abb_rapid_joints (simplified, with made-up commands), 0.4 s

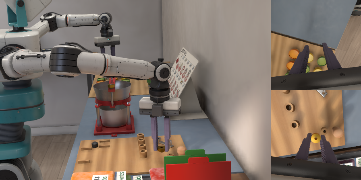R joints 107 61 -121 79 -79 76 -44, 502 -450 62, 0 0 -100, 86 -52 0, 27. L joints 120 60 -117 85 -76 90 -56, 491 408 178, 1 0 -100, -98 -22 -1, 40. Torso joints 376. Base. Camera 150 -1562 571, 23 94 -26, 97 -25 -4
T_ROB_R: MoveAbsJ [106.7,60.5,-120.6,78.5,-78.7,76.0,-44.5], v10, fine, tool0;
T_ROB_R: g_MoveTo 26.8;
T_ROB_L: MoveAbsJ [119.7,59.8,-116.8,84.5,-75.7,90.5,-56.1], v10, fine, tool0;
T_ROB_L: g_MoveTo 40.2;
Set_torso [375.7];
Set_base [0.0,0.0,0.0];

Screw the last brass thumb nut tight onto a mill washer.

T_ROB_R: MoveAbsJ [113.2,55.7,-119.2,90.5,-77.1,80.3,-51.0], v300, fine, tool0;
T_ROB_R: g_MoveTo 0.0;
T_ROB_L: MoveAbsJ [119.7,59.8,-116.8,84.6,-75.7,90.5,-56.1], v10, fine, tool0;
Set_base [-0.2,-0.1,0.0];
